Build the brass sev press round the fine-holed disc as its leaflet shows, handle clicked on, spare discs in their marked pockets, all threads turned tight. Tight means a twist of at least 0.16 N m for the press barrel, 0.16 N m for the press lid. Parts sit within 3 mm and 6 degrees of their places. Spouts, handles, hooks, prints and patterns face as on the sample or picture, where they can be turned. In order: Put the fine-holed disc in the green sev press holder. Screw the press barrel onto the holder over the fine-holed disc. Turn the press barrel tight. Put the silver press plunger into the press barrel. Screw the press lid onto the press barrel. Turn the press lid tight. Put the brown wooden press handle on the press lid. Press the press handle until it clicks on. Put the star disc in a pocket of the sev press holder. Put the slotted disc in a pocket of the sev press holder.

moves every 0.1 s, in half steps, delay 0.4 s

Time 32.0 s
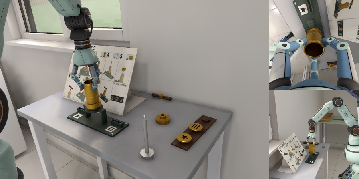C523 R447577447500600499600500499045t500469646i526516646m474516646e432460380

R498500500500602502500
R498500500500600500500
R500500500500588500500
R500500500500568500500
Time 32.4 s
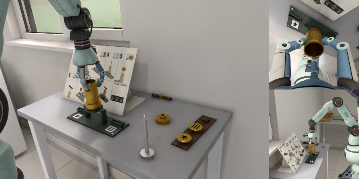C523 R447577447500600500571499429045t500469646i526515646m474515646e432460380

R500500500500538500500
Rm524482487
hold
R500500500500500500500
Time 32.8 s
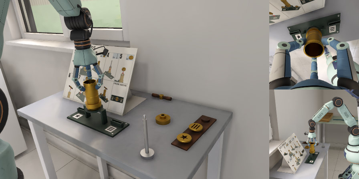C523 R447577447500600499510499401045t500469646i526515646m474515646e432460380

Rt500516494i482488492m518486491
Rt500506498i494496498m507495498
Rt500499500i501500500m499501500
Rt500497500i503502500m497502500
Rt500495500i504502500m496502500
Rt500494500i506503500m494503500
hold
Rt500498500
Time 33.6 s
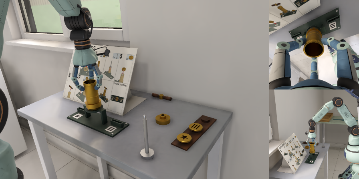C523 R447577447500600499500499400048t500467646i527516646m473516646e432460380

R500500500500496500500
R500500500500476500500
R500500500500454498500
R500500500500432498500
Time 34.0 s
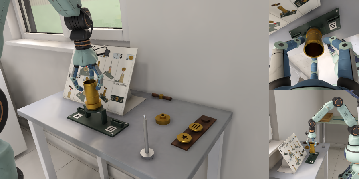C523 R447577447500600499500499400060t500461646i532519646m468519646e432460380

R498500500500414500500
R500500500500408500500
R500500500498406500500
R500500500498404500500
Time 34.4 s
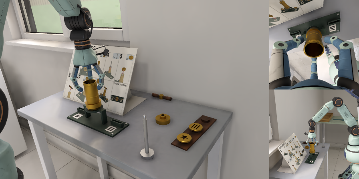C523 R447577447501600499517499401062t500461646i534519646m466520646e432460380

R500500500500408500500
R500500500500422500500
R500500500500440500500
R500500500500468500500
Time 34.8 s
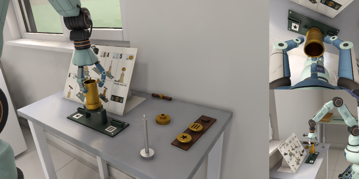C523 R447577447500600499574499433062t500461646i534519646m466520646e432460380

R500500500500488500500
hold
hold
Rt500506500i495497500m505497500
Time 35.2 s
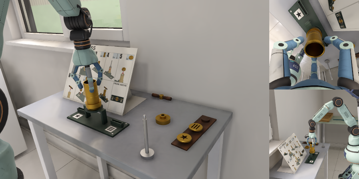C523 R447577447500600500599500485062t500461646i534519646m466520646e432460380

Rt500512500i490494500m510494500
Rt500512500m510494500
Rt500511500i490494500m510494500
Rt500506498i491495497m508495497
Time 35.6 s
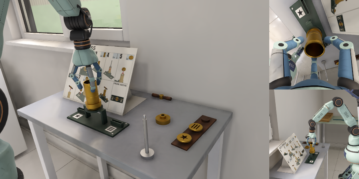C523 R447577447500600500600500491062t500461646i534519646m466520646e432460380

Rt500514493i481489491m518489491
R502502500500504500500t500521490i472484485m527485485
R500500500500516500500m526486486
R500498500500528500500i474485486
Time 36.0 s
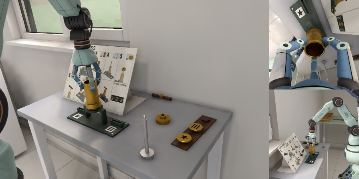C523 R446577447500600500600500491047t500469648i528516648m473516648e432460380

R500498500500542500500m525486487
R500498500500552500500
R500498500500556500500
R500498500500556500500
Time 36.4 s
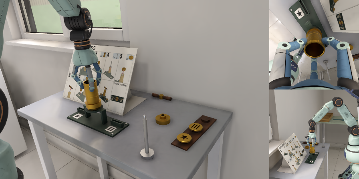C523 R447577447500600500599500483045t500470646i527515646m474515646e432460380

R500498500500556500500
R502498500502558500500
R502498500502558500500
R502498500500558500500i472489486m523484487
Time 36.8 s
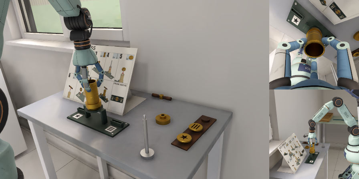C523 R447577447500600499585499447045t500470646i528515646m474515646e432460380

R502498500500558500500i471491486m522482487
R502498498500556500500i470492487m521481488
R500498498500548500500i470493487m520479487
R500498498500540500500i468497487m518476487
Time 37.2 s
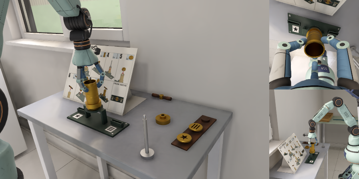C523 R446577447500600500556500417045t500470646i529512646m476518646e432460380

R500498498500524500500i467500487m516473487
Ri468503488m515470487
Ri467505488m515468487
Rm514467486
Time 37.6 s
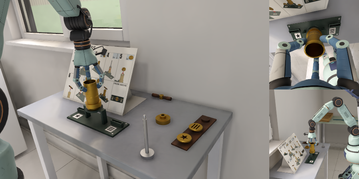C523 R447577447501600500522499402045t500470646i530507645m479522646e432460380

Rt500516494i476497491m513475490
Rt500506498i493499498m505493498
Rt500499500i502499500m500501500
Rt500498500i503500500m497502500
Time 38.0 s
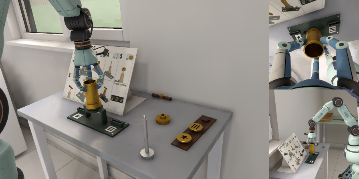C523 R447577447501600500517500401045t500469646i527511646m478522646e432460380

Rt500496500i504501500m495502500
Rt500493500i505506500m491501500
Ri505508500m491497501
Rt500497500i502507501m493496501
R502498500i500504500
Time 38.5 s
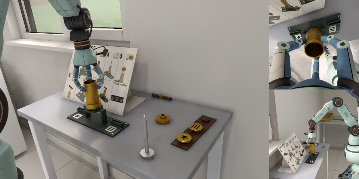C523 R447577447501600500515499401051t500467647i531511646m477524646e432460380

R502484500m498498500
R504466498500498500500i499500500
R519446488500486500500i499500500
R542438478500470500500
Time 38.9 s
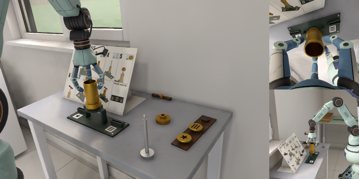C523 R447577447501600499515499401063t500461647i535518647m468521647e432460380

R568448461500448500500
R589464445498432500500
R589486427498426498500
R580504415498426498500
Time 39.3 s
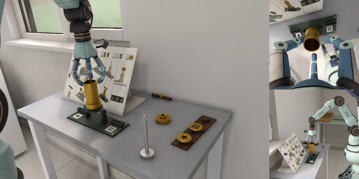C523 R449568445500600500522500402062t500461647i534519646m466520647e432458376

R571516408498426498500
R567522407498426498500
R565524407498428498500
R565524405498428498500
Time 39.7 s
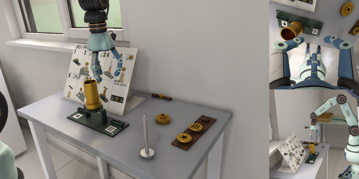C523 R467562432500600500566500424062t500461647i534519646m466520647e434454367

R565522407500428498500
R563522409498428498500
R558520418498436498500
R547518433498448498500
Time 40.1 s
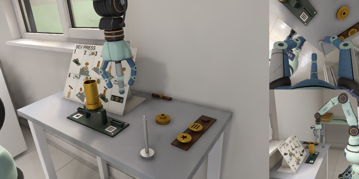C523 R482567412500600500595500469062t500461647i534519646m466520647e436452360

R533512452498462498500
R521508470498476498500
R509504487498488498500
R502502496
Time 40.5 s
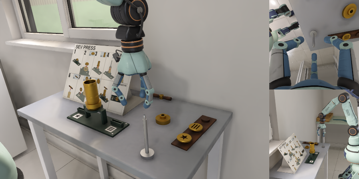C523 R494571393500600501598500517062t500461647i534519646m466520647e439451356

R500500500
hold
R500502502t500506500i495497500m505497500
R498518504500500502500t500512500i490494500m510494500
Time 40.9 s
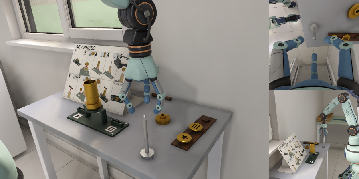C523 R498573388500600500595500533062t500461647i534519646m466520647e442452355

R497534506t500512500i490494500m510494500
R497546506t500501500i498499500m502498500
R496550504t500507498i491495497m509495497
R498544502t500503499i497499499m503498499
R500534500t500510497i489494496m511494496
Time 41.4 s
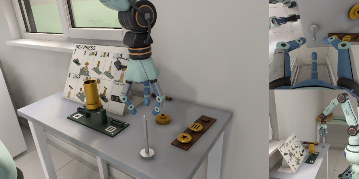C523 R498575388500600500595500533048t500469647i528516647m472516647e443452356

R500520500t500500501i500500501m500500501
Rt500503499i496498499m504497499
Rt500496502i504502502m496502502
Rt500498501i503502502
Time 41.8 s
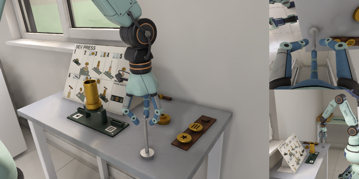C523 R497585389500600500595501533033t500475645i521512645m479512645e448455360

Rt500502502i499500502m501500502
Ri498499501m502499501
Rt500505500i496498500m503498500
Rt500506500i496497500m504497500
Rt500506500i496497500m504498500
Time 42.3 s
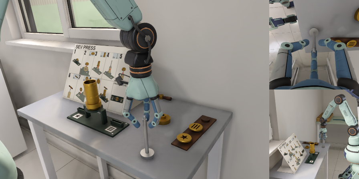C523 R497587389500600500595500533031t500475646i520512646m480511646e450456361

Rt500505500i496497500m504498500
Rt500506500i495498500m504498500
Rt500506500i495498500m504497500
Rt500506500i495498500m504497500
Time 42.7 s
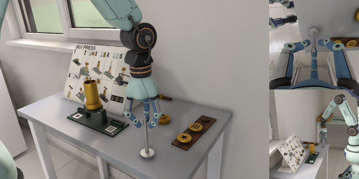C523 R497587389500600500595500533024t500481647i517510647m482510646e450456361

Rt500499500i495497500m505497500
Rt500502499i499499499m501499499
Rt500509496i492495495m508496495
Rt500516492i485491490m515492490
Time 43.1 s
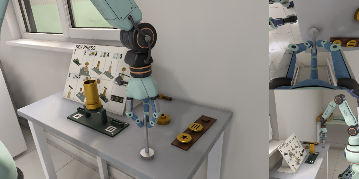C523 R497587389500600500595500533012t500488647i512507647m487507647e450456361

Rt500518490i480488486m520489487
R500496500i480488486
R498480500500498500500m519489487
R495460507500494500500
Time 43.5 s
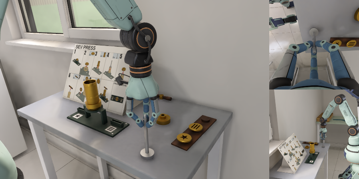C523 R497587389500600500595500533008t500489647i511506647m489506647e450456361

R480438522500480500500
R464420540500462500500
R450414557500446500500
R439414569500436500500
